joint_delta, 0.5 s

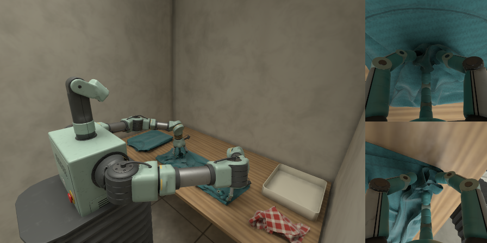R joints 87 36 -107 67 -109 98 14, 554 -303 836, -19 0 -98, -95 25 19, 36, tips 0 -27 146, 22 13 147, -23 13 147. L joints 81 18 -91 57 -127 89 -55, 664 153 841, 15 0 -99, 35 -94 5, 39, tips 0 28 147, 24 -14 147, -24 -14 147. Torso joints 356. Base. Camera -132 -624 1531, 68 65 -36, 70 -72 2

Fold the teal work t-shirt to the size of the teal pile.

R514491512474494484498517t500492500i508505500m492505500 L515471506421511486455514t500507500i506497500m494497500 B500500500
